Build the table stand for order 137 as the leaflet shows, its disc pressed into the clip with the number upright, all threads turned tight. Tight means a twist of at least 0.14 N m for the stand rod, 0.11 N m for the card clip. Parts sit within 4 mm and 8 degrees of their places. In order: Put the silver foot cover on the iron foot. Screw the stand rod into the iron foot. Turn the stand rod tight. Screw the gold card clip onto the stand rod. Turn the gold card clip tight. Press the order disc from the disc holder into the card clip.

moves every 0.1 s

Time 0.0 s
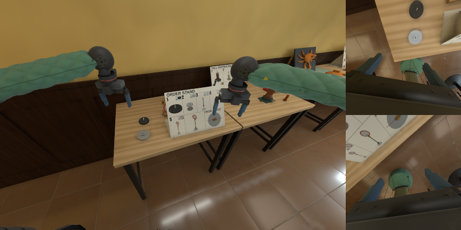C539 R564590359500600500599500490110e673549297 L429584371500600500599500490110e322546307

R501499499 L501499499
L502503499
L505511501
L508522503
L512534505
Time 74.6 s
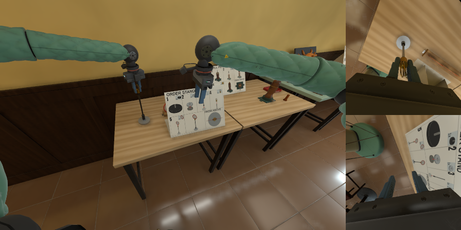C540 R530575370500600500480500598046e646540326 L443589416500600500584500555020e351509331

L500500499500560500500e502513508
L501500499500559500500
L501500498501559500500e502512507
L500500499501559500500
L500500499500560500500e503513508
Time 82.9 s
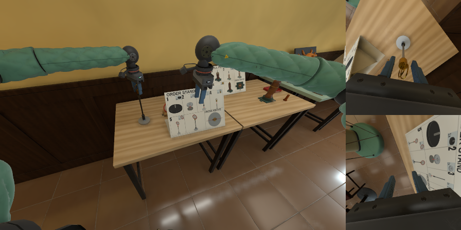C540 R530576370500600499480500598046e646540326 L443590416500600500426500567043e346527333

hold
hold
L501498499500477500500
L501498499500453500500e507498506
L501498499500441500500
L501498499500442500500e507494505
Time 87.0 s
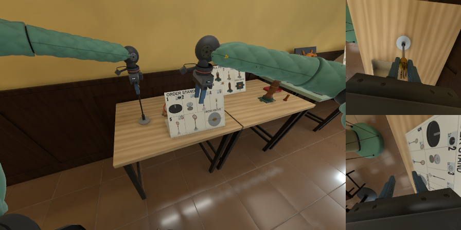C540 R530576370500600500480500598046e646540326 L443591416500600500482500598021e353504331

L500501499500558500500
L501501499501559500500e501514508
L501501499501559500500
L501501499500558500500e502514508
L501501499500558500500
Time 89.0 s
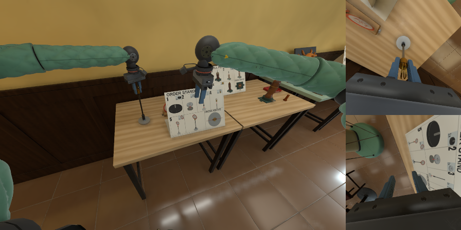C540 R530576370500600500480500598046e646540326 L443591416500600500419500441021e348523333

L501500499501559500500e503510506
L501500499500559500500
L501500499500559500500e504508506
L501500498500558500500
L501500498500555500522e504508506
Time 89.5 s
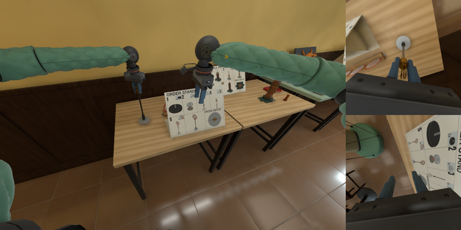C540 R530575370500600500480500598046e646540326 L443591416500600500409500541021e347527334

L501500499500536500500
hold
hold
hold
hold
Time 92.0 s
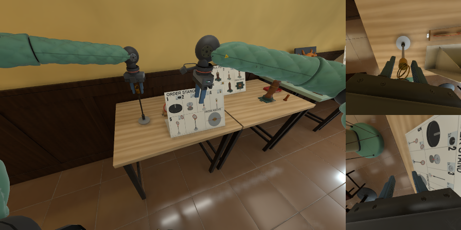C540 R530575370500600500480500598046e646540326 L443591416500600500600500508043e350514332

L500498499500442500500e509492505
L500498498500441500500
L501497499500441500500e510490505
L502498499500440500500
L501498499500441500500e512488505
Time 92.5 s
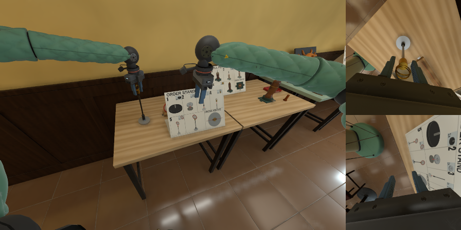C540 R530576370500600500480500598046e646540326 L443591416500600500542500591043e352509331

L501499498500441500500
L501498498500441500500e511490505
L501498499500445500500
L500498499500465500500
hold
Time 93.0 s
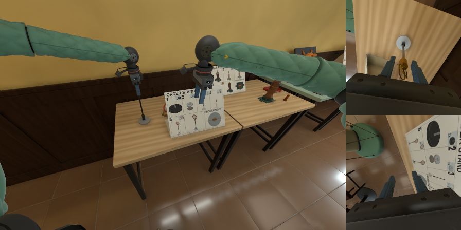C540 R530576370500600500480500598046e646540326 L443591416500600500461500592043e354503330

L501498499500498500500
L501498499500500500460
L501498498500500500460
L501498498500500500460
hold
hold
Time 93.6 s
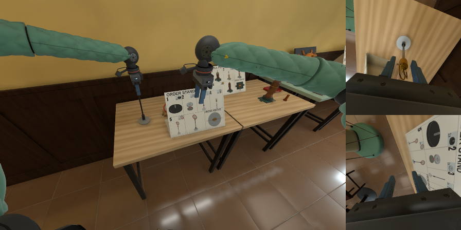C540 R530576370500600500480500598046e646540326 L443591416500600500461500592030e354503330

L501498499501500500460
hold
hold
L501498499500504500500e508501507
L501499499500523501500e506505508
L501500499500544501500
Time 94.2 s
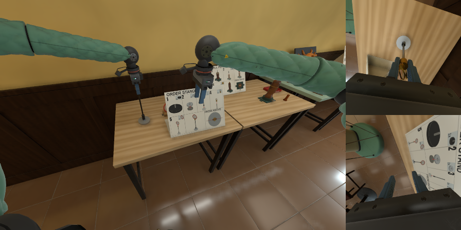C540 R530575370500600500480500598046e646540326 L443591416500600500472500596021e354503330

L500501499500557500500e500517509
L500501499500559500500
L500501499501559500500e501515508
L501501499501558500500
L501501499501559500500e502514508
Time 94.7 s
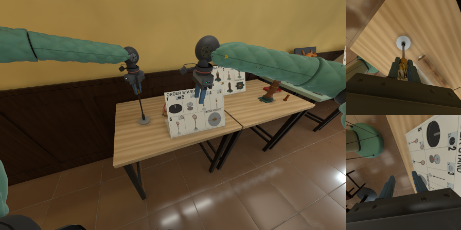C540 R530576371500600500480500598046e646540326 L443591416500600500567500574021e351510332

L501501499501560500500
L501501499501559500500e502513507
L501501499501559500500
L501501499501558500500e502512507
L501501499500559500500
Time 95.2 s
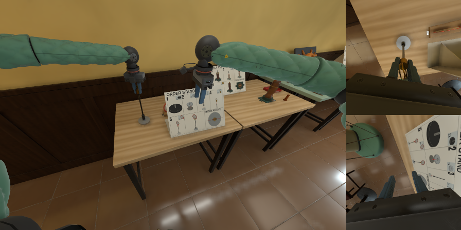C540 R530575371500600500480500598046e646540326 L443591416500600500597500478021e350515332

L501501499500558500500e503511507
L501501499500559500500
L501501499500558500500e502511506
L501501499500559500500
L501501499500559500500e502511506
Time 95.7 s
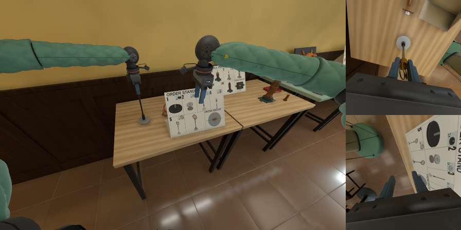C540 R530575371500600500480500598046e646540326 L443591416500600500530500405021e348520333

L501501499500558500500e503510506
L501501499500558500500
L501501499500558500500e503510506
L501501498500559500500
L501501498500559500500e504507506
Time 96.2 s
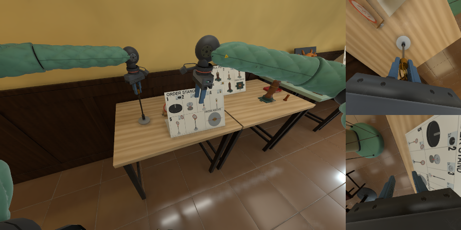C540 R530575371500600499480500598046e646540326 L443591416500600500441500419021e347523333

L501501498500559500500
L501501498500560500500e503510506
L501501498500559500500
L501501499500558500500e505508507
L501500498500559500500
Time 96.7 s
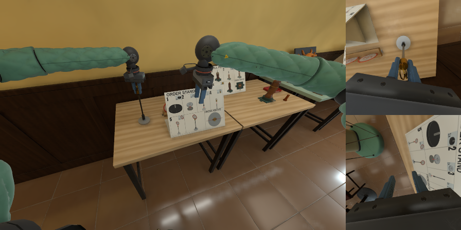C540 R530576370500600500480500598046e646540326 L443591416500600500402500520021e347527333

L501500498500556500522e504508506
L501500499500536500500
L501500499500515500500
L501500498
hold
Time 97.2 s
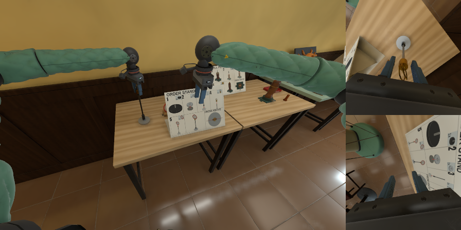C540 R530576370500600499480501598046e646540326 L443592416500600500426500568043e346529333

hold
hold
L501498499500479500500e507498506
L501498499500458500500
L501498499500447500500e508495506
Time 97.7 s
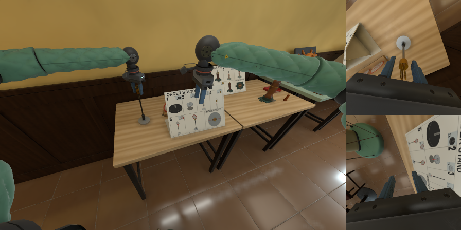C540 R530576370500600499480500598046e646540326 L443592416500600500407500536043e346527333

L501499499500446500500
L501498499500445500500
L501498499500445500500e507498506
L500498499500446500500
L501498498500447500500e507494505
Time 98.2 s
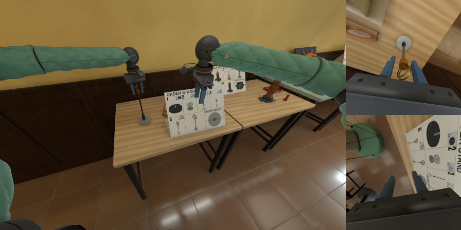C540 R530575370500600500480500598046e646540326 L443592416500600500417501444043e347525333

L501499498500446500500
L501498499500447500500e508495506
L501498499500446500500
L501498499500447500500e508493505
L501499498500447500500
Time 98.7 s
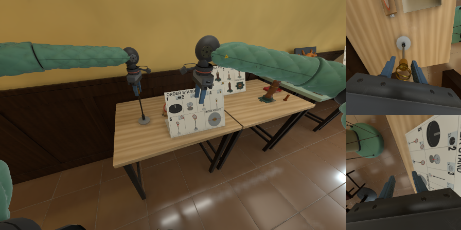C540 R530576370500600499480501598046e646540326 L443592416500600500497500400043e348521333

L501498499500446500500e508496506
L501498498500446500500e508495506
L501498499499446500500
L501498499500447500500e507496505
L501498499500446500500e508494505
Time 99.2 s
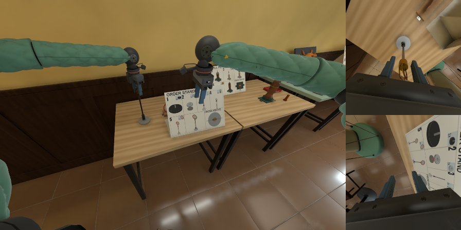C540 R530576370500600499480501598046e646540326 L443592416500600500580500440043e349518332

L501498498500446500500
L501498498500447500500e508494505
L500499499500447500500
L501497499500451500500e509493505
L501498499500468500500
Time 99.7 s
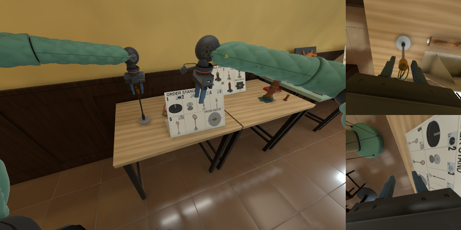C540 R530575370500600499480501598046e646540326 L443592416500600500597500526043e350513332

hold
hold
L501498498500500500460
L501498498500500500460
L501498499500500500466
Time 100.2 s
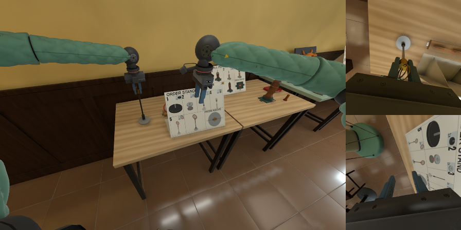C540 R530575370500600500480500598046e646540326 L443592416500600500595500531021e350513332

hold
L501499499500504500500
L501499498500523500500e504506507
L501500499501544500500
L501501499501556500500e503512508
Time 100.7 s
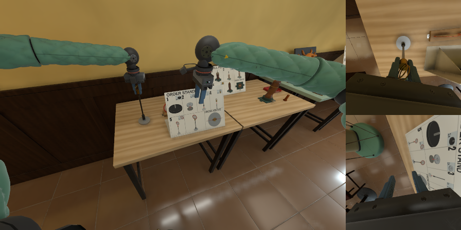C540 R530576370500600500480500598046e646540326 L443592416500600500600500500020e350515332

L500502499500558500500
L501503498500557500500e503512507
L501504498500557500500
L501504499500557500500e504510507
L501504499500559500500e503512507
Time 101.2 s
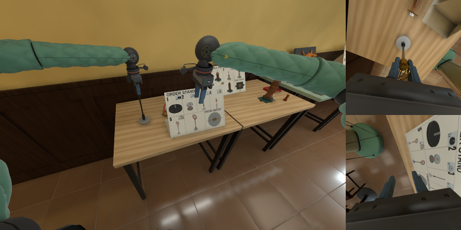C540 R530576371500600500480500598046e646540327 L443592417500600500543500410020e348519333

L501504498500559500500e504510507
L501504498500557500500e503512507
L501504499500557500500e503512507
L501504498500558500500e503512507
L501504498500557500500e503511506
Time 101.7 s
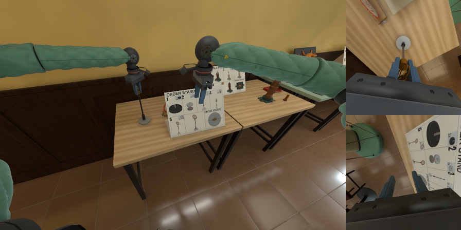C540 R530576371500600500480500598046e646540327 L443592417500600500445500417020e348523333

L501504498501557500500e503511506
L501504499500557500500e503511506
L501503499500558500500e503510506
L501503498500554500500
L501503498500548500500e504508506
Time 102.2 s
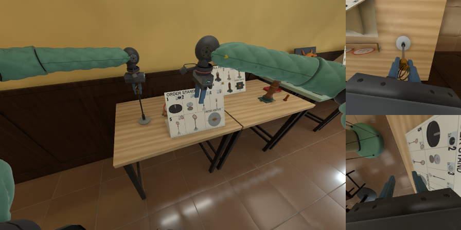C540 R530576371500600500480500598046e646540327 L443592417500600500400500499020e347526334

L501503498500543500500
L501503498500540500500
L501503498500534500500e503508505
L500503499500529500500
L500503499500522500500
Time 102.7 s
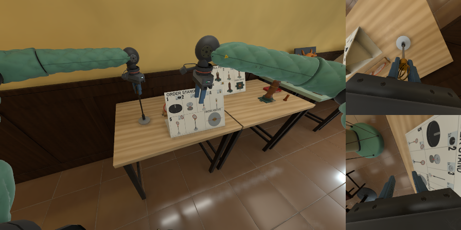C540 R530575371500600500480500598046e646540327 L443592417500600500417500556021e347528334

L500503499500517500500
L501503498500511500500
L501504498500507500500
hold
hold
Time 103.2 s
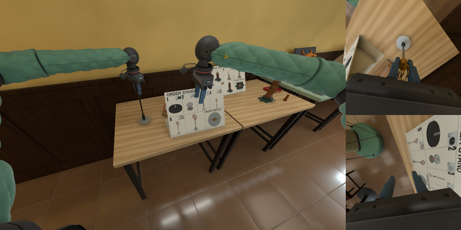C540 R530576371500600500480500598046e646540327 L443592417500600500425500566020e346529334

L500504499500501500522
Le505501505
hold
hold
hold
hold
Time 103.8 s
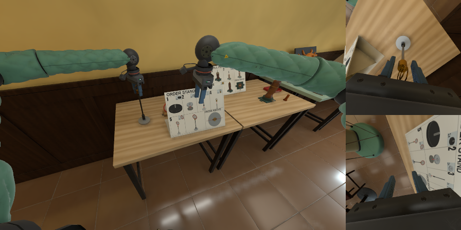C540 R530576370500600499480501598046e646540326 L443594416500600500426500567042e346529333

hold
hold
L501490499
L501481499
L501472499
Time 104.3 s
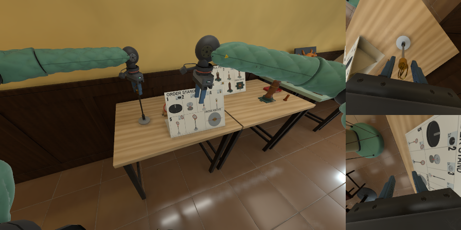C540 R530576370500600499480501598046e646540326 L443590416500600500426500567042e346528333

L502468498e508488504
L502465498
L501466499500498500500
L502471500500488500500
L505475502499477501493
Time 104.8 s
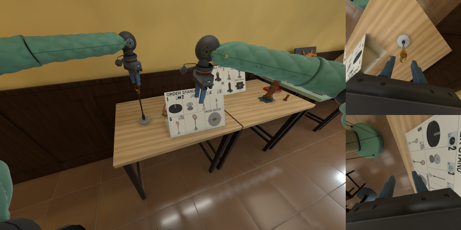C540 R530575370500600500480500598046e646540326 L443574416501600500422500562042e347521332

L511482506499471501500e519487513
L517489510500469501500e522489516
L525498514501468500500e527493521
L530508519500467500500e534498527
L535516523500468500500e540501531
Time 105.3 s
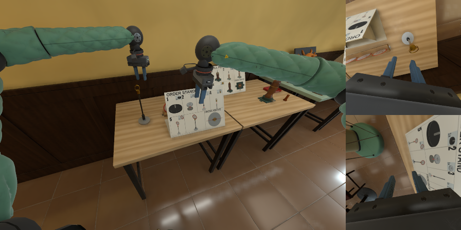C540 R530576370500600500480500598046e646540326 L452571423500600500401500512035e357516339

L539522526500469500500e544504533
L540525527501469500500e546507533
L538525525501469500500e546509531
L539526525501467500500e548510530
L538526525501466500500e549512529
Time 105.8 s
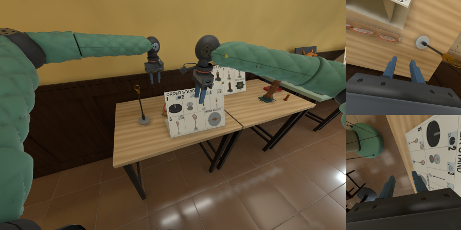C540 R530575370500600499480501598046e646540326 L470583435500600499407500462035e377517352

L538527525501466500500e550515528
L537527525501467500500e551517526
L537526524501467500500e552518524
L537526524501467500500e555519523
L538526525501466500500e558522522
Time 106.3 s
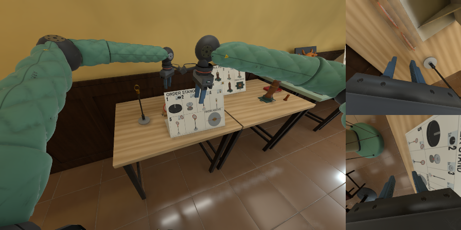C540 R530576370500600500480500598046e646540326 L491599450500600500451499413035e400523363

L536526525501467500500e558524519
L537527525501466500500e561527517
L536525524501467500500e562530515
L535524523501468500500e563531512
L530522522501471500500e561532509
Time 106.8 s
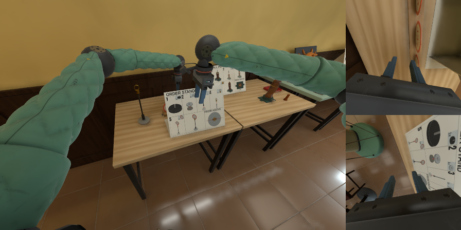C540 R530575370500600499480500598046e645540326 L510613463499600499508500400035e426532369

L524518517501477500500e554529506
L516512511501484499500
L507505505501492499500
hold
hold
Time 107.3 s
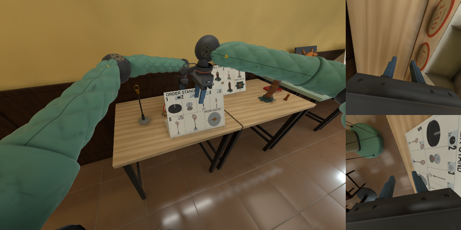C540 R529575370500600500480500598046e645540326 L517619468500600500532500405035e438538371

L499498498500500500500
hold
L500499498
L501499493
L503500485
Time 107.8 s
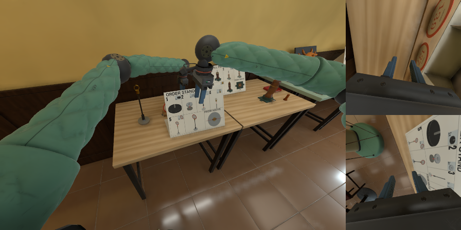C540 R530576370500600500480500598046e645540326 L518619468500600500532500405035e438538371

L505501476
L508502470
L509504467e498500500
L509508469
L505513479500499500500
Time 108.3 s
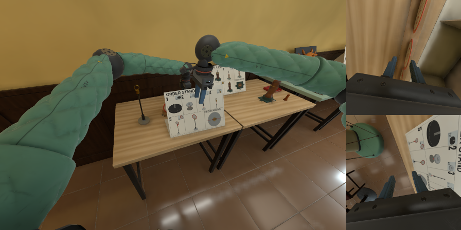C540 R530575370500600500480500598046e645540326 L522622454500600500532500405035e431533370

L503517487
L500517494
L499513497
L498507499
L499500499
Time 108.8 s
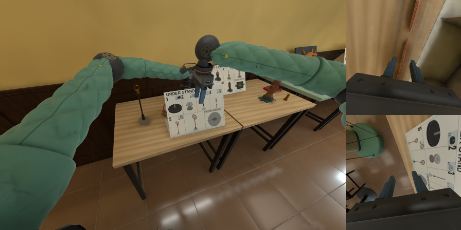C540 R530575370500600499480500598046e645540326 L523629451500600500533500406035e430537370

hold
L499498498500500500464
hold
L499499499
hold
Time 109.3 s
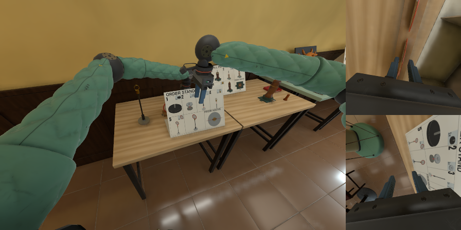C540 R530575370500600500480500598046e645540326 L523629451500600500533500406014e431537371

hold
hold
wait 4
L497498499
hold
L497498499
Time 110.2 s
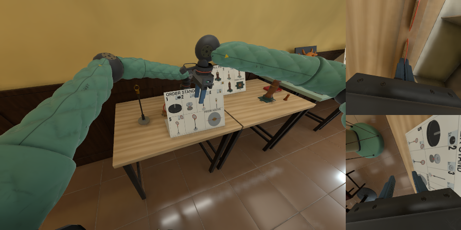C540 R530575370500600500480500598046e645540326 L523629451500600500533500406000e430537371

hold
hold
L499490499e511502501
L499480499
L499468499
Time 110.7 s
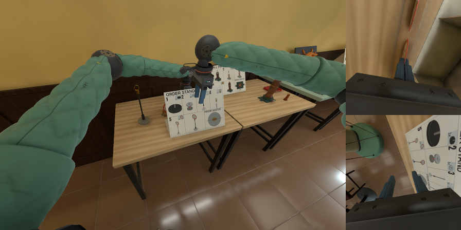C540 R530575370500600499480500598046e645540326 L523625451500600500533500406000e430534370

L497461499500499500500
L494452497500498500500e501484497
L489447494500497500500e497478496
L482445491500497500500e489476494
L475447489500497500500e482479493
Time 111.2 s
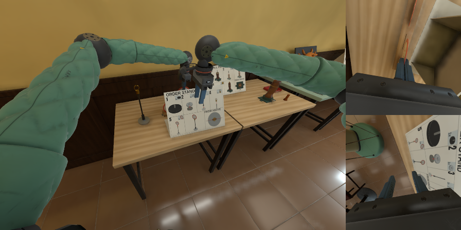C540 R530576370500600500480500598046e645540326 L517600448500600500537500407000e423521367

L469452486500498500500e475481491
L465457484500498500500e472482490
L460462482499497500500e469484489
L456464480499497500500
L455468479500497500500
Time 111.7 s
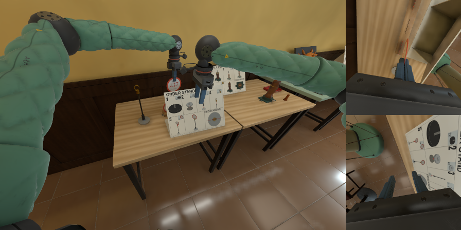C540 R530575370500600500480500598046e646540326 L499580440500600500541500409000e404508360

L453469479e462490484
L452470479500498500500e463489482
L453470479499497500500e465492482
L453469478499497500500e465494481
L454470478499497500500e466495480
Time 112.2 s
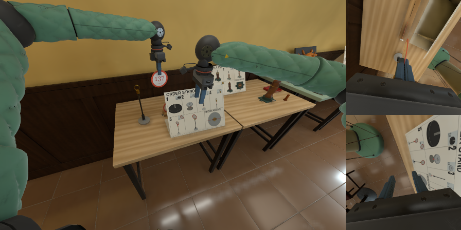C540 R530575370500600500480500598046e646540326 L475565430500600501545500411000e381500347

L455470479e468495480
L453470479500498501500e468496479
L454472478500498501500e469498478
L453473478499498500500e469500477
L457479480499498500500
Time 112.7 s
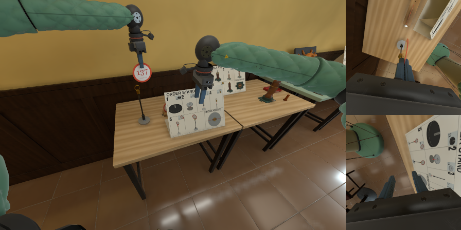C540 R530576370500600500480500598046e646540326 L454553421500600500548500412000e361497333

L464487483499497500500
L476498488500497501500
L487506493500498501500
L497506496
hold
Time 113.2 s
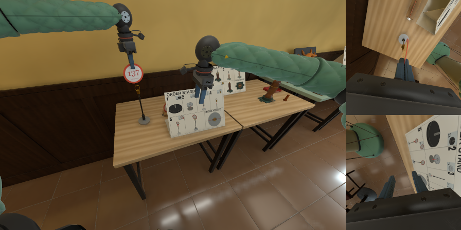C540 R530576371500600499480501598046e647540326 L443552416500600500551500414000e352499326

hold
hold
hold
hold
hold
